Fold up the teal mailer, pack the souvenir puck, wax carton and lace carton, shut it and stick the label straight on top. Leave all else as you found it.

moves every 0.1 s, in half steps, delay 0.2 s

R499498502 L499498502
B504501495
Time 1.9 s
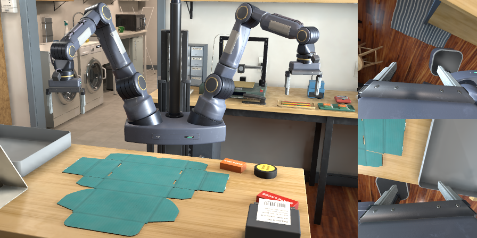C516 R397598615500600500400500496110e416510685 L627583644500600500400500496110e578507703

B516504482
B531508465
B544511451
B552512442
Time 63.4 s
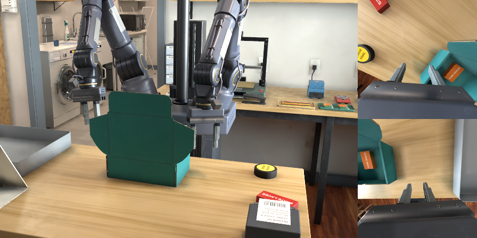C516 R425603596510598483405514526030e421484655 L527608551499600492403497476064e548490602

L586508436504466501500
L580510431504468501503
L578512426504466501500
L572512423502468501500e522548451
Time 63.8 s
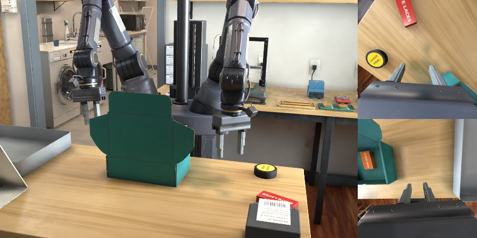C516 R425603596510598483405514526030e421484655 L543609541500600495411498455064e554494596

L569512424502468501500
L570516427504468501500
L562532437502474501500
L548550450502480501503
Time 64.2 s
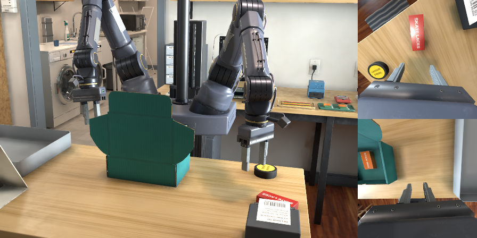C516 R425603596510598483405514526030e421484655 L561613522500600499427499432067e559504586

L526558472500488500500
L508556490
L497536501
L499516504500500500503
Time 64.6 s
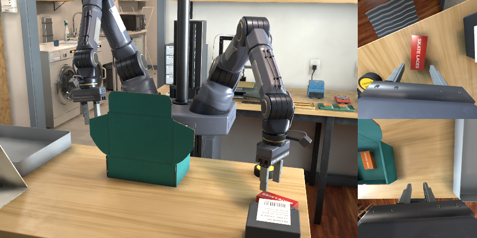C516 R426603596510598483405514526030e421484656 L570623513500600500436500423067e562517576

L499502502
L499500502
hold
hold
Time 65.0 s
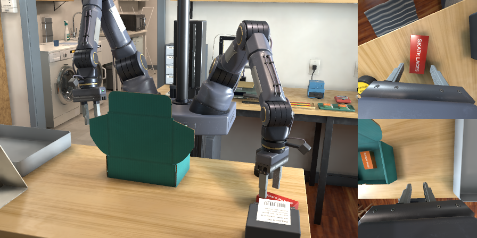C516 R426603596510598483405514526030e421484656 L569627513500600500436500423070e562520575

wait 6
L499510502
L500522500498498499497
L500528500
L502524501
L501516503500500500500
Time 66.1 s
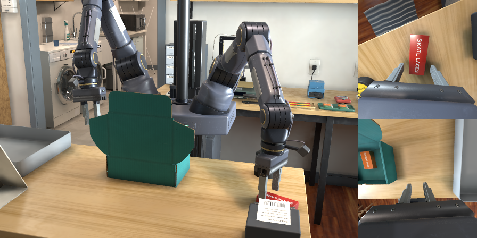C516 R425603596510598483405514526030e421484655 L569629513500600500436500423070e561521574

L499508502500500500497
hold
L500498500500500500497
hold
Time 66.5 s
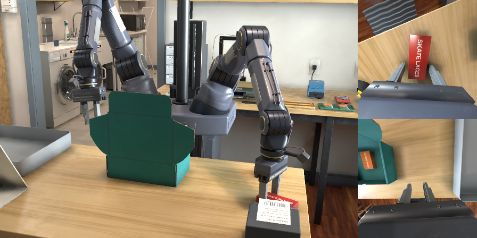C516 R426603596510598483405514526030e421484656 L569633513500600500436500423064e561524573

L499498502500500500497
hold
L499498502500500500497
hold
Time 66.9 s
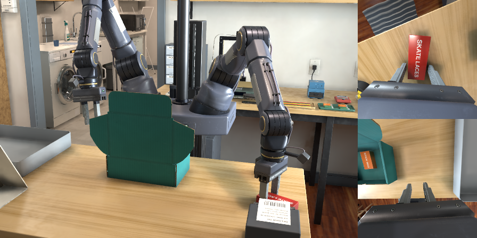C516 R425603596510598483405514526030e421484656 L569634513500600500437500423058e561524572

L501498503500500500497
hold
L501498503500500500497
hold
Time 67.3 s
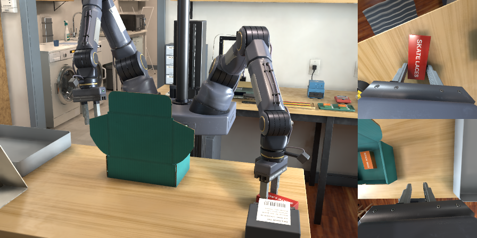C516 R425603596510598483405514526030e421484656 L569634513500600500436500423052e561524572

L499498502500500500497
hold
L499498502498500499497
hold
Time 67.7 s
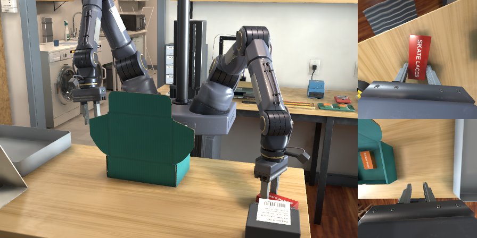C516 R425603596510598483405514526030e421484655 L569634513500600500437500423046e561524573

L500498500500500500500
L500494500500500500497
L499468502
L501440503
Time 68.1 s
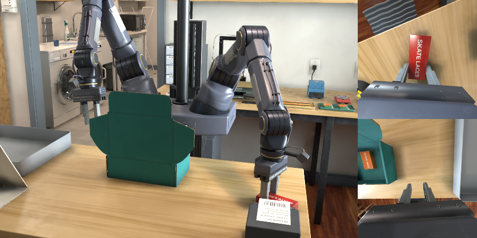C516 R425603596510598483405514526030e421484655 L569634513500600500436500423044e561524573

L501430503
L501438503
L499458502
hold
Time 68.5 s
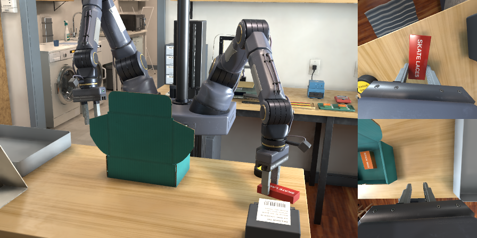C516 R425603596510598483405514526030e421484656 L570624513500600500436500423044e561518576

hold
hold
hold
L485478511500508500500
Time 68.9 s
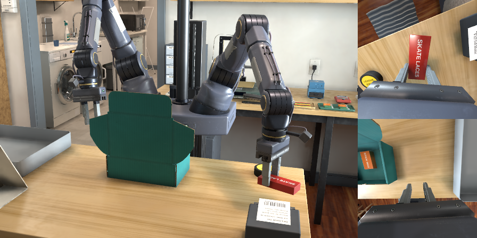C516 R425603596510598483405514526030e421484655 L569619513500600500436500423044e561515577

L467456523500516500500
L448446544500524500500
L439454560500530500500
L432468572500536500500
